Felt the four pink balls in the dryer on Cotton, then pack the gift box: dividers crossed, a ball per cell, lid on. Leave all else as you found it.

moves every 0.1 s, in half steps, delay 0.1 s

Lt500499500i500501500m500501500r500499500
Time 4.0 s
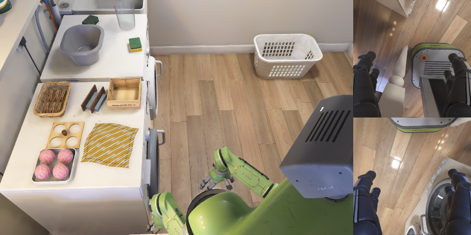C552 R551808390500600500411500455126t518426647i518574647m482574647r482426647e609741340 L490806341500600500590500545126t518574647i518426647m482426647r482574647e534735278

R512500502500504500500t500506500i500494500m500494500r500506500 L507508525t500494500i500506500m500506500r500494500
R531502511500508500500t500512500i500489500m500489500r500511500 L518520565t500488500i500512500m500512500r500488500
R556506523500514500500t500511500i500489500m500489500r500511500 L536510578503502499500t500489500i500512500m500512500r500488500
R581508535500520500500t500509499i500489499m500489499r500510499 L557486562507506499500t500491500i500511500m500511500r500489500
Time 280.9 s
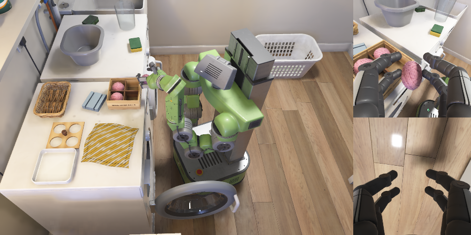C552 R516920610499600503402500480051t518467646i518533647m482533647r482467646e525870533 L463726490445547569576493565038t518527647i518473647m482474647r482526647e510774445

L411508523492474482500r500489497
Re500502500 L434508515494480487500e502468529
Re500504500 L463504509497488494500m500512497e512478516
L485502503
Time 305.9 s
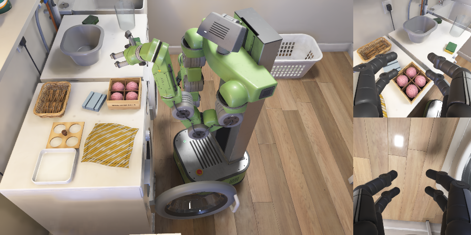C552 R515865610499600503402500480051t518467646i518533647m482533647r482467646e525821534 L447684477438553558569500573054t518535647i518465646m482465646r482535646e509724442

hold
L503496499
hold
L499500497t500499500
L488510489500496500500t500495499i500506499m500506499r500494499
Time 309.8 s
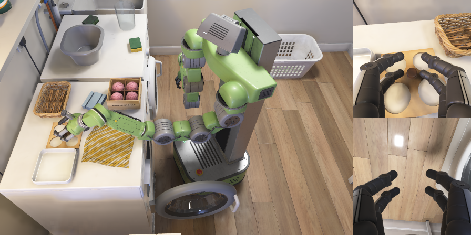C552 R515865610499600503402500480051t518467646i518533647m482533647r482467646e525822534 L375749428419557512515500599032t518524646i518477646m482476646r482524646e487758431

L503498499t500495500i500505500m500505500r500495500
hold
Lt500495500m500505500r500495500
Lt500495500i500505500m500505500r500495500
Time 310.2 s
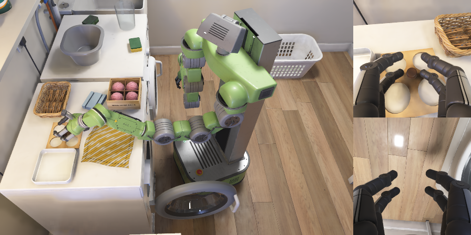C552 R515865610499600503402500480051t518467646i518533647m482533647r482467646e525822534 L375749428419557512514500599028t518522647i518478647m482478647r482522647e487758431

Lt500495500i500505500m500505500r500495500
Lt500495500i500505500m500505500r500495500
Lt500495500i500505500m500505500r500495500
Lt500495500i500505500m500501500r500498500
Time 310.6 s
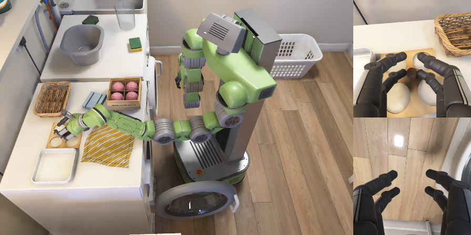C552 R515865610499600503402500480051t518467646i518533647m482533647r482467646e525822534 L375749428419557512514500599017t518516647i518483647m482482647r482517647e487758431

Lt500495500i500505500r500500499
Lt500495500i500505500
Lt500495500i500505500
Lt500495500i500506500
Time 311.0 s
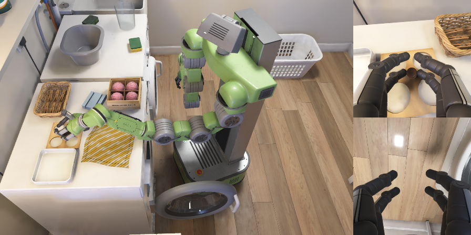C552 R515865610499600503402500480051t518467646i518533647m482533647r482467646e525822534 L375749428419557512514500599005t518510647i518489647m482483647r482517646e487758431

Lt500496500i500506500r500500501
Lt500498499i500503498m500505498r500497499
Lt500494496i500510494m500512495r500489496
Lt500498498i500504497m500506498r500495498
hold
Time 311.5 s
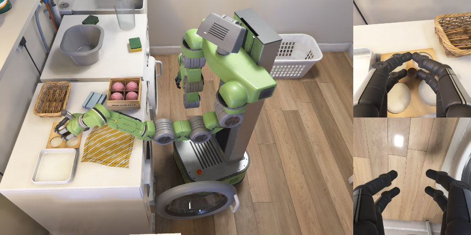C552 R515865610499600503402500480051t518467646i518533647m482533647r482467646e525822534 L375749428419557512514500599000t518506646i518493646m482484646r482517646e487758431

hold
L507482499
L514462499
Re500498500 L523434499e492468498
L530420503e494458499
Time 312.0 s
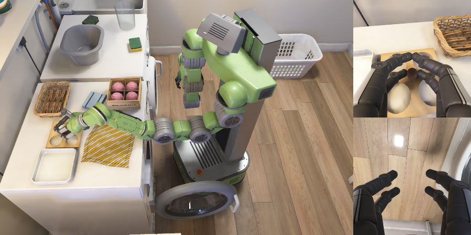C552 R515865610499600503402500480051t518467646i518533647m482533647r482467646e525822534 L376746428419557512514500599000t518506646i518493646m482484646r482517646e487757431

L544418516e501464505
L560434532e510480515
L572460551e519506527
Re500500500 L580480562501500498500e524524534
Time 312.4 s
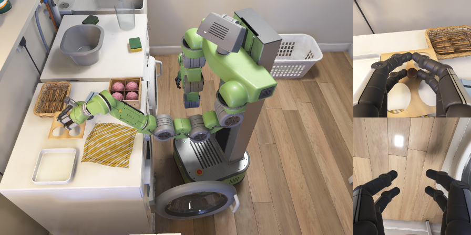C552 R515865610499600503402500480051t518467646i518533647m482533647r482467646e525821534 L384731431419557512514500599000t518506646i518493646m482484646r482517646e488751432

L585490569e528528539
Re500498500 L585492569e530528540
L588496568
L589498567
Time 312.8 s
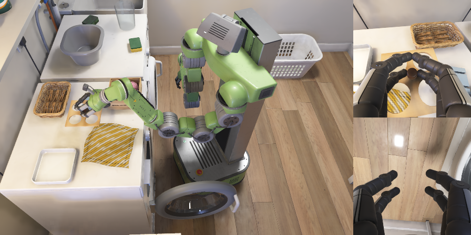C552 R515865610499600503402500480051t518467646i518533647m482533647r482467646e525821534 L401728445419557512514500599000t518506646i518493646m482484646r482517646e494757440

L589502567
L590502565
L589504562
L589506562
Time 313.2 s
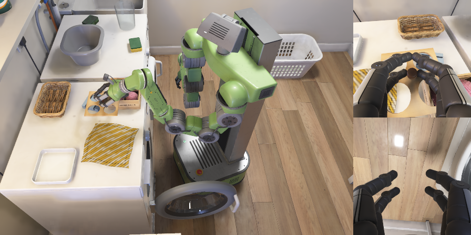C552 R515865610499600503402500480051t518467646i518533647m482533647r482467646e525821534 L419728458418557512514500599000t518506646i518493646m482484646r482517646e502762449

L589508562i500503499
L585508557
L568506546
L547504531
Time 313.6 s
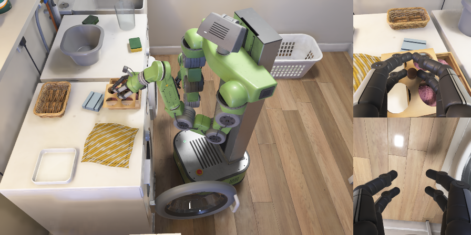C552 R515865610499600503402500480051t518467646i518533647m482533647r482467646e525821534 L437729471418557512514500599000t518506646i518493646m482484646r482517646e514765457

L523502516
L509502505
L503500499500502500500
hold
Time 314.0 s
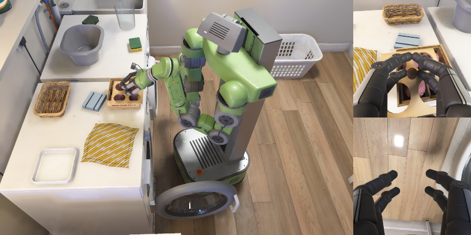C552 R515865610499600503402500480051t518467646i518533647m482533647r482467646e525821534 L443729475419557512514500599000t518506646i518493646m482484646r482517646e518766460

hold
L493498512496500502500
L485496526494500506500
L479494536490500510500
